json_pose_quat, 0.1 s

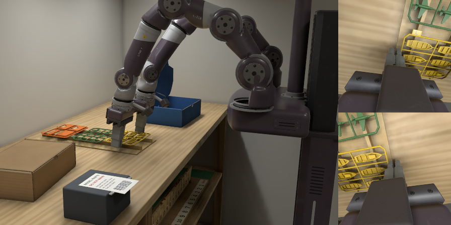R 477 60 32, 16 -2 -99, -5 -100 1, 6. L 487 238 33, 16 0 -99, -4 -100 -1, 5. Base. Camera -61 1390 447, 30 -93 -23, -95 -31 2
{"right": {"position": [0.477, 0.060, 0.032], "rotation": [0.007, 0.996, -0.023, 0.081], "gripper": 0.006}, "left": {"position": [0.487, 0.238, 0.033], "rotation": [0.003, -0.996, 0.022, -0.082], "gripper": 0.005}, "base": [0.000, 0.000, 0.000]}

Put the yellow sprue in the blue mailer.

{"right": {"position": [0.478, 0.060, 0.064], "rotation": [0.001, 0.996, -0.022, 0.084], "gripper": 0.009}, "left": {"position": [0.486, 0.231, 0.063], "rotation": [-0.001, -0.996, 0.022, -0.081], "gripper": 0.008}}
